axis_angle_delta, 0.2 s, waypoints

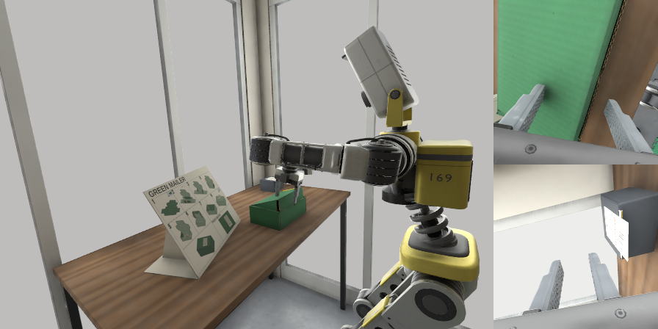R 659 -418 164, 97 23 -7, -7 -1 -100, 33. L 447 13 117, 20 0 -98, -98 -2 -20, 76. Base. Camera -85 850 438, 66 -74 -17, -75 -66 -7

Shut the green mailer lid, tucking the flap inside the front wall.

right position: 0.0 0.1 0.1; rotation: 0.23 -0.75 0.62 0.2
left position: -0.2 -0.1 0.0; rotation: 0.02 1.00 0.02 1.8; gripper: 7.6
base: 0.0 0.0 0.0
